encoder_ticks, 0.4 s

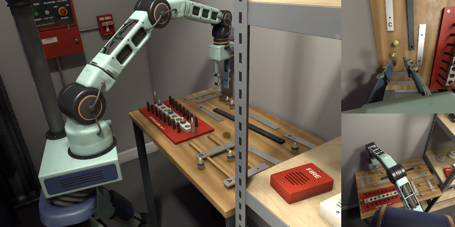R joints -27 50 2 58 -1 72 93, 595 304 97, 0 0 -100, -90 -44 0, 38. Torso joints 337. Base. Camera 109 -840 577, 19 88 -44, 96 -25 -10
1737,2621,2068,2709,2035,2863,3102,38,337,0,0,2048

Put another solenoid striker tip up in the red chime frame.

1749,2669,2065,2661,2033,2859,3083,38,337,0,0,2048
